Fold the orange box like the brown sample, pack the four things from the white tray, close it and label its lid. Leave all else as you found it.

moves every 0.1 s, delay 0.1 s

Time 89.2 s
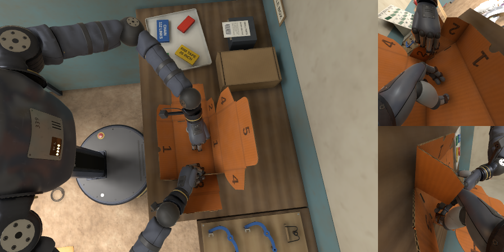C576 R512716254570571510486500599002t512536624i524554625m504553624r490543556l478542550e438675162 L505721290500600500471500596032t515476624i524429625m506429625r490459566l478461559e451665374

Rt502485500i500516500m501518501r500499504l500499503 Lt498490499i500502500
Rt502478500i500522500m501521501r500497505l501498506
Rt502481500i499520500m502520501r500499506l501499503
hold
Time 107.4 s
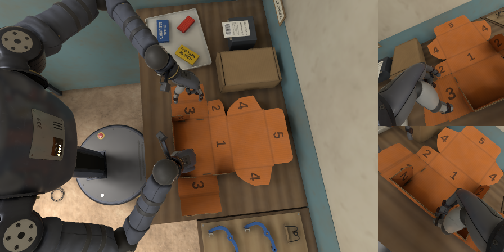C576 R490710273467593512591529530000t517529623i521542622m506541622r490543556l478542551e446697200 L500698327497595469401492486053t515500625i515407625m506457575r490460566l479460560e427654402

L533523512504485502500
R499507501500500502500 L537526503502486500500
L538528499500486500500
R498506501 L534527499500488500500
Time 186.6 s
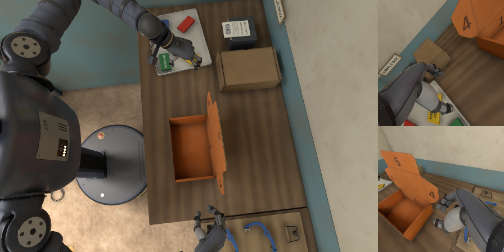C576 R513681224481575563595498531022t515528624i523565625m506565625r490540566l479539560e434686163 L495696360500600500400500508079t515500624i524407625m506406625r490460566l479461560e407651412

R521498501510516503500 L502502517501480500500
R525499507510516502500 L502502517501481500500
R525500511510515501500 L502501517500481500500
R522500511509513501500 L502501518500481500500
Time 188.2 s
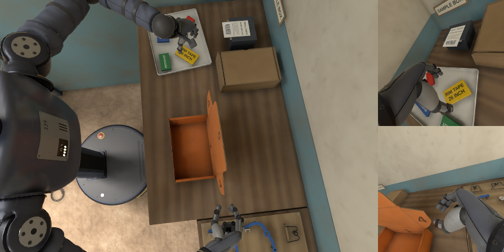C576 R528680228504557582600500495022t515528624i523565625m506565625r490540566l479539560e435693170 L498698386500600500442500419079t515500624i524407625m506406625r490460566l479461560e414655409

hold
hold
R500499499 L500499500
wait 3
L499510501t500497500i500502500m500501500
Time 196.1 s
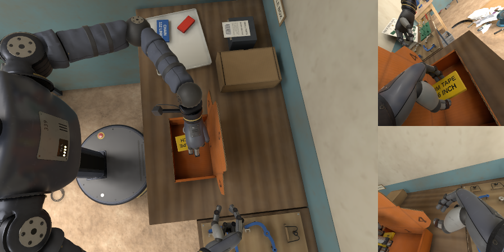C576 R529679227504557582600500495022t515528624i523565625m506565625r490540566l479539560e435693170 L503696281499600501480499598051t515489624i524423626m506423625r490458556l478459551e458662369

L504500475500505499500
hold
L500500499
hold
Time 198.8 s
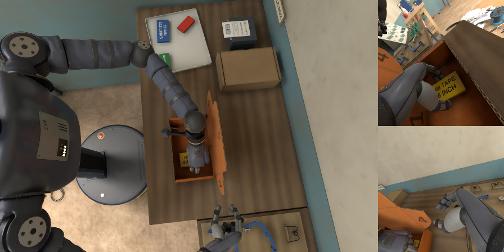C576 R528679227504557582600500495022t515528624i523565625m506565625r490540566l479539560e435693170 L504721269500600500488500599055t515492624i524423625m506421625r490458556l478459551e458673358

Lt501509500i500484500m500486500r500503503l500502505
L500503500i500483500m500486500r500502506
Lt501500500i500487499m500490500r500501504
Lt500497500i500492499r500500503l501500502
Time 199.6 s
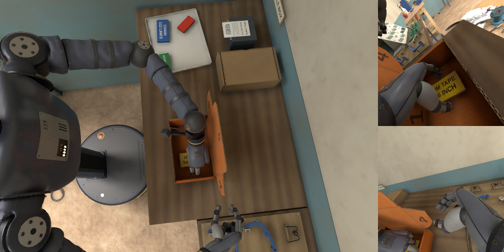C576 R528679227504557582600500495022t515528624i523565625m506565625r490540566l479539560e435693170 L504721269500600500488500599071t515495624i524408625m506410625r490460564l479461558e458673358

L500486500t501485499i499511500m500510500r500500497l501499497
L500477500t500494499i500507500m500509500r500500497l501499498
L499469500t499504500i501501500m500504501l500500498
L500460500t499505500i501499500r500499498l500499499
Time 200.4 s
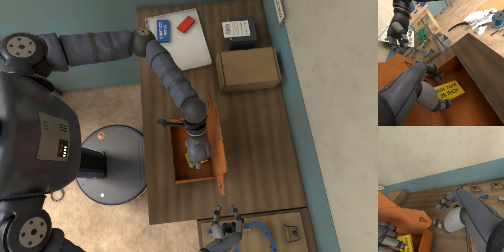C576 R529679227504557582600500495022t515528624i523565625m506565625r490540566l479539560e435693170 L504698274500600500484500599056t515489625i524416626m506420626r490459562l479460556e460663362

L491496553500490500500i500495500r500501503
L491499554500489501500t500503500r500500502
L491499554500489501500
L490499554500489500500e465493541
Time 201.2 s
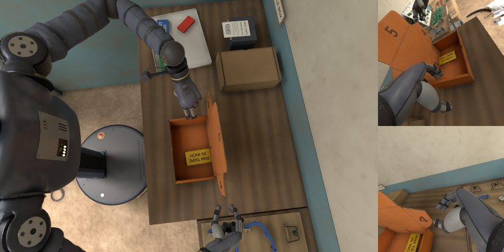C576 R529679227504557582600500495022t515528624i523565625m506565625r490540566l479539560e435693170 L496695320500600500454500589071t515497625i524411626m506411626r490460566l479461559e434659397

L489500553500487500500
L488500553500486500500
L486501553500484500500
L486501553500483500500
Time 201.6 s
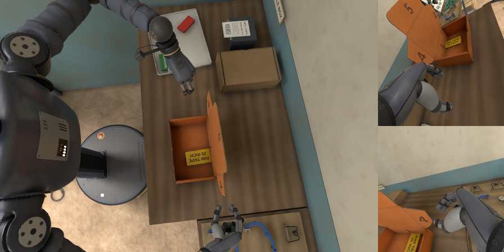C576 R529679227504557582600500495022t515528624i523565625m506565625r490540566l479539560e435693170 L491695343500600500436500577071t515497625i524411626m506411626r490460566l479461559e416654408

L485501552500482500500
L485502551501481501500
L485502551501481501500
L485502551500481500500
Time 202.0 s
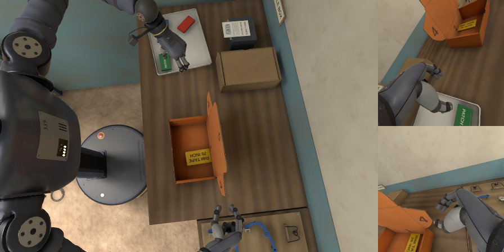C576 R529679227504557582600500495022t515528624i523565625m506565625r490540566l479539560e435693170 L484696365500600500418499557071t515497625i524411626m506411626r490460566l479461559e396646414

L485502551500481500500
L484502551500481500500
L485502550500481500500
L485502550501482500500e474484497
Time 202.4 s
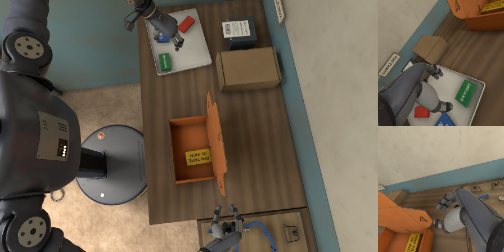C576 R529679227504557582600500495022t515528624i523565625m506565625r490540566l479539560e435693170 L477696387500600500405500532071t515497625i524411626m506411626r490460566l479461559e381635415

L485502550501482500500
L485501550500482500500
L486502544500483500500
L489501535500486500500
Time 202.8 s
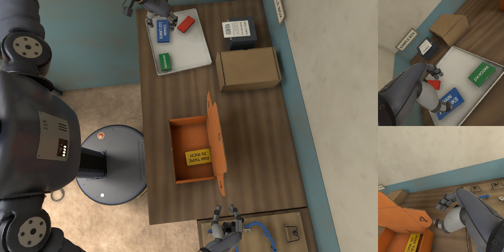C576 R529679227504557582600500495022t515528624i523565625m506565625r490540566l479539560e435693170 L471697408500600500400500505071t515497625i524411626m506411626r490460566l479461559e371629413

L493501523501491500500
L497501511
hold
hold
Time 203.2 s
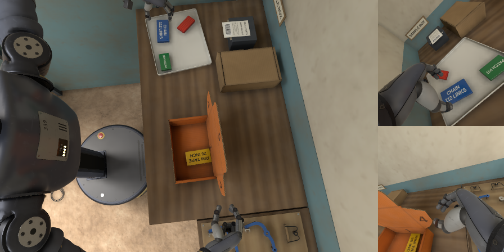C576 R529679227504557582600500495022t515528624i523565625m506565625r490540566l479539560e435693170 L469698416500600501400500494071t515497625i524411626m506411626r490460566l479461559e368626412

hold
L501510500i500499500m500499500
L501520501499500500500
L501528502
L502530503
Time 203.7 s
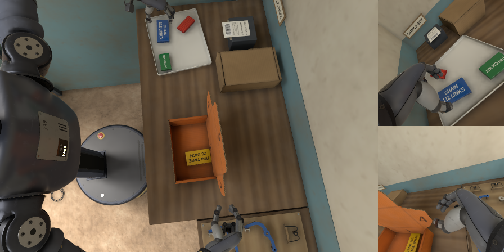C576 R529679227504557582600500495022t515528624i523565625m506565625r490540566l479539560e435693170 L469703416500600500400500494072t515497625i524410626m506410626r490460566l479461559e370627413

L502528502
L501525502
L500520501
L500517500
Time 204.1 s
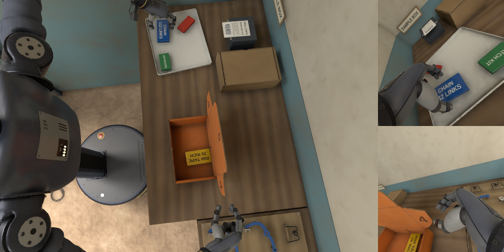C576 R529679227504557582600500495022t515528624i523565625m506565625r490540566l479539560e435693170 L469715417500600500400500495072t515497625i524410626m506410626r490460566l479461559e374631414

L500514500
L500513500
L500508500
hold
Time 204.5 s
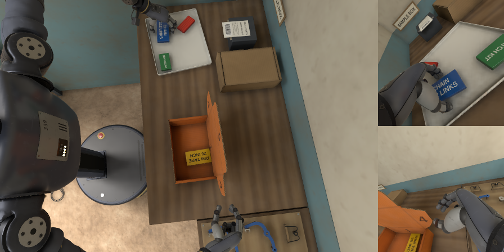C576 R529679227504557582600500495022t515528624i523565625m506565625r490540566l479539560e435693170 L470721417500600500400500494071t515497625i524410626m506411625r490460566l479461559e376633414

L499502500500500501500
Lm500499500
Lm500499500
Lt500497500i500503500m500504500
Lt500489500i500511500m500512500
hold
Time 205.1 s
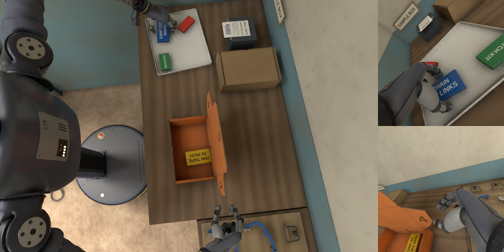C576 R528679227504557582600500495022t515528624i523565625m506565625r490540566l479539560e435693170 L470721417500600500400500494070t515496625i524411626m507411625r490460566l479461559e376633414

Lt500489500i500511500m500512500
Lt500490500i500506500m499500500
Lt500502500i500505500m500498500
Lt500499500i499502500m500502500
Lt501495499i499504499m500506499r500500498l500500499
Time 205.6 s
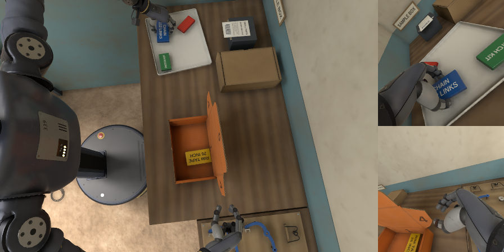C576 R528679227504557582600500495022t515528624i523565625m506565625r490540566l479539560e435693170 L470721417500600500400500494054t515489625i524420626m506419625r490460566l479461559e376633414

Lt501488499i499505499m500507499r500500497l501500497
hold
Lt501487499i500506499m500506499r500500497
Li500507499r500500497l501500498
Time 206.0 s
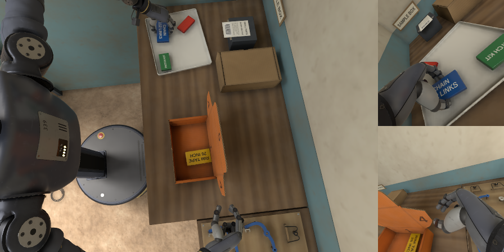C576 R528679227504557582600500495022t515528624i523565625m506565625r490540566l479539560e435693170 L470721417500600500400500494052t515488624i524421625m506421625r491460563l479461557e376633414

Ll500500498
Lt500488499r499500497l500500498
Ll500500498
Lr500499497l500499498
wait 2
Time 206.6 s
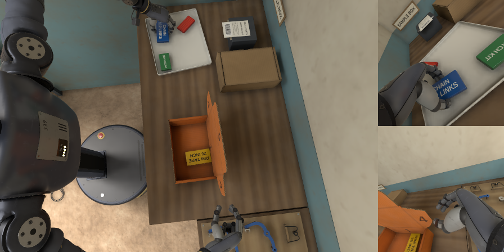C576 R528679227504557582600500495022t515528624i523565625m506565625r490540566l479539560e435693170 L470721418500600500400500494052t515488624i524422625m506422625r490460558l479460553e377633414

L499499500i499506500r499499499l500499499
L499489500
L500477500
L501464499r500499499l500499499
L501458495500501500500
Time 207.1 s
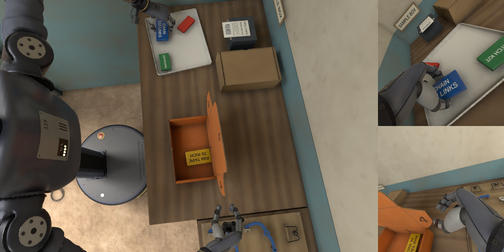C576 R529679228504557582600500495022t515528624i523565625m506565625r490540566l479539560e435693170 L469717418499600500400499494051t515488624i524422626m506422625r490458557l478459552e375631414

L504460485500505500500
L508467473500510500500
L512479461500514500500
L514489452499518500500
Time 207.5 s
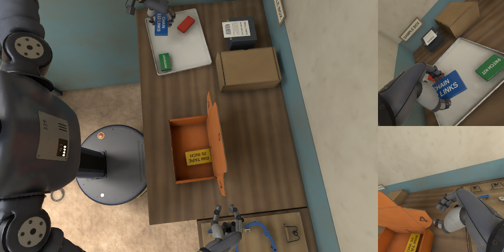C576 R529679228504557582600500495022t515528624i523565625m506565625r490540566l479539560e435693170 L472700410500600500400500504051t515488624i524422626m506422625r490458556l478458551e372629413

L515495448499519500500
L515496448500519500500
L515495448500519500500
L514495448500519500500
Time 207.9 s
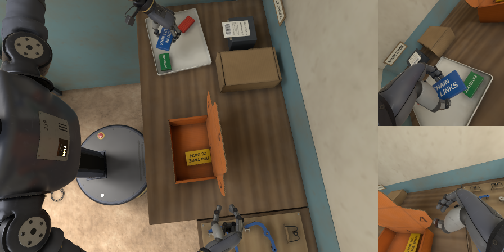C576 R529679227504557582600500495022t515528624i523565625m506565625r490540566l479539560e435693170 L477698391499600500404499528051t515488624i524422626m506422625r490458556l478458551e379634415

L514495448500519500500
L515496448499519500500
L515496448499519500500
L515495448499518499500e541519493
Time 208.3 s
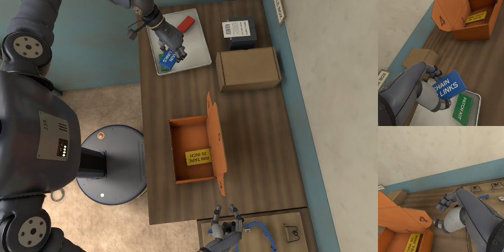C576 R529679227504557582600500495022t515528624i523565625m506565625r490540566l479539560e435693170 L484696368499600500416499554051t515488624i524422626m506422625r490458556l478458551e392644415

L514495447500518499500
L513496447500518500500
L513497447500517500500
L513497447499515500500
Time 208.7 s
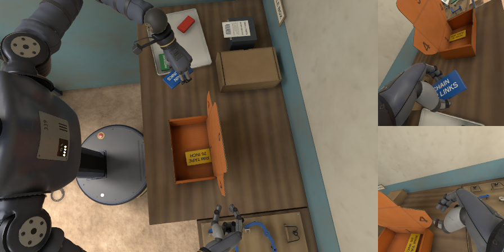C576 R529679227504557582600500495022t515528624i523565625m506565625r490540566l479539560e435693170 L490695346500600500434500575051t515488624i524422626m506422625r490458556l478458551e411652411

L511498446499514500500
L510499446500513500500e543509474
L510499446500512499500
L509499446500511499500
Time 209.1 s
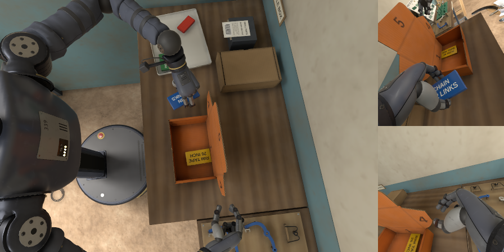C576 R529679228504557582600500495022t515528624i523565625m506565625r490540566l479539560e435693170 L495695323499600500451500587051t515488624i524422626m506422625r490458556l478458551e430658400

L508500446500511500500t502487499m499506499r500499499
L509500446500511500500
L509500446499511500500
L509499446499511499500
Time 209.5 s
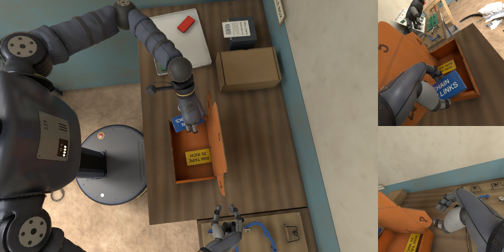C576 R529679227504557582600500495022t515528624i523565625m506565625r490540566l479539560e435693170 L499695300499600500466499594051t515488625i524422626m506422625r490457556l478458551e447661385

L508499447500511499500e529498457
L508500450500510499500e525497457
L507500458499508499500e519497463
L505500469499506500500t500488499
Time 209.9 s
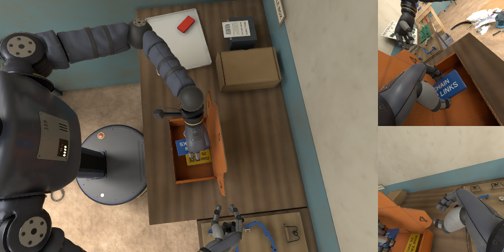C576 R529679227504557582600500495022t515528624i523565625m506565625r490540566l479539560e435693170 L503695277500600500482500598051t516488625i524422626m506422625r490457556l478458551e459661367

L502499484500504500500
L500498495
hold
hold
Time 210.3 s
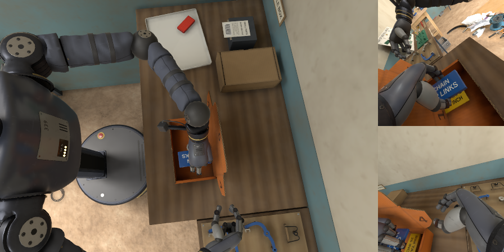C576 R529679227504557582600500495022t515528624i523565625m506565625r490540566l479539560e435693170 L505696269499600500488500599051t515488625i524422626m506422625r490457556l478458551e463661359

hold
hold
L500511500t499488498i500506499
L500524499
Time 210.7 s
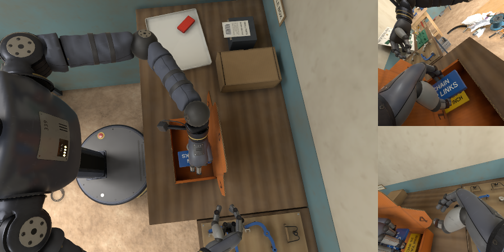C576 R529679227504557582600500495022t515528624i523565625m506565625r490540566l479539560e435693170 L505696269500600500488500599051t515488625i524422626m506422625r490457556l478458551e463661359

L500533498500499500500
L501535498
L500530498
L500523499
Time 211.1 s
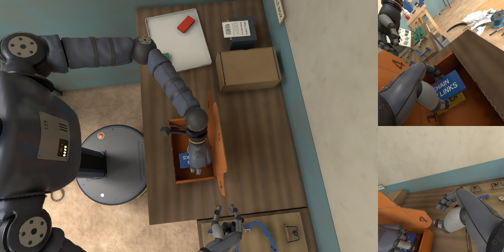C576 R529679227504557582600500495022t515528624i523565625m506565625r490540566l479539560e435693170 L505710268499600500487500599051t514488624i524422625m506422625r490457556l478458551e461667358

L499516499
L499513500
L500507500
hold
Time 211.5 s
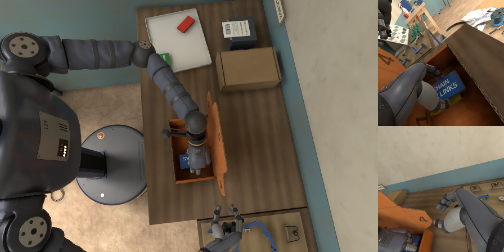C576 R529679227504557582600500495022t515528624i523565625m506565625r490540566l479539560e435693170 L505717268499600500487500599051t514488624i524422625m506422625r490457556l478458551e459672357

hold
Lt501487499m500506498
hold
hold
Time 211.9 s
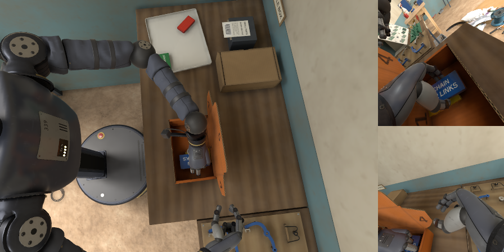C576 R529679227504557582600500495022t515528624i523565625m506565625r490540566l479539560e435693170 L505718268500600500487500599051t514488624i524422625m506422625r490457556l478458551e459672356

Lt501494500i500503500m500503500
Lt499500500i499500500m500500501
Lt500501500i500498500m500498500
Lt500502500i500497500m500497500
Lt500503500i500496500m500496500
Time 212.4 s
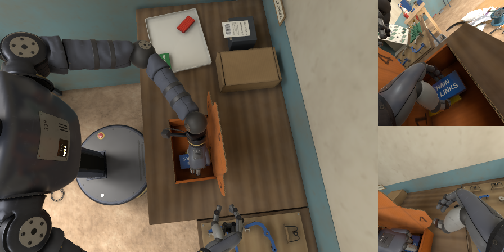C576 R529679227504557582600500495022t515528624i523565625m506565625r490540566l479539560e435693170 L505718268500600500487500599054t514490624i524421626m506421626r490457556l478458551e459672356

Lt500507500i500491500m500492500r500501502l500501501
Lt501506500i500492500m500492500r500502506l500500503
Lt501504500r500501504l500501504
Lt501501500r500503504l501502506
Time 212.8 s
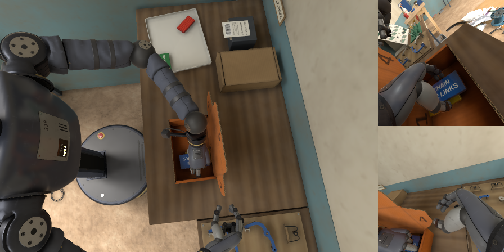C576 R529679227504557582600500495022t515528624i523565625m506565625r490540566l479539560e435693170 L505717268500600500487500599068t514496624i524413626m506413626r490458558l478459552e459672357

Lr500501505
Ll500500502
Ll500500502
L500497500t500499500r500500502
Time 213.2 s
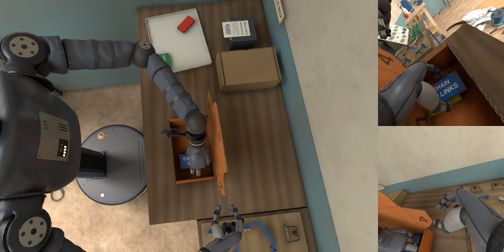C576 R529679227504557582600500495022t515528624i523565625m506565625r490540566l479539560e435693170 L505717268500600500487500599071t515497624i524411626m506411626r490460564l478460558e459672357

L500492500
L500483500
L500475501
L500467502500499500500e506482505
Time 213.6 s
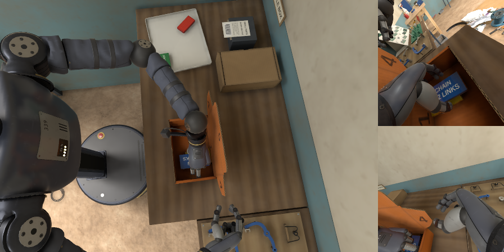C576 R529679227504557582600500495022t515528624i523565625m506565625r490540566l479539560e435693170 L505714268500600500487500599070t515496624i524411626m506411626r490460566l478461559e460670357

L499460504
L497462516500497500500
L494474534500493500500
L491487549500490500500
